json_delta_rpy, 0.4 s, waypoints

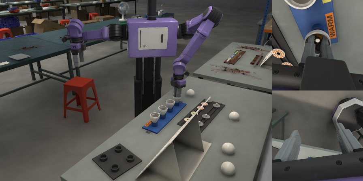R 310 -470 327, 0 0 -100, -97 24 0, 75. L 327 140 83, 0 0 -100, -91 -42 0, 15. Base. Camera 1653 -230 770, -90 7 -43, 8 100 -1

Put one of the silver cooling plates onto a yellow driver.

{"right": {"position": {"x": 0.1, "y": 0.1, "z": 0.0}}, "left": {"position": {"x": 4.0, "y": 0.5, "z": 23.2}}}
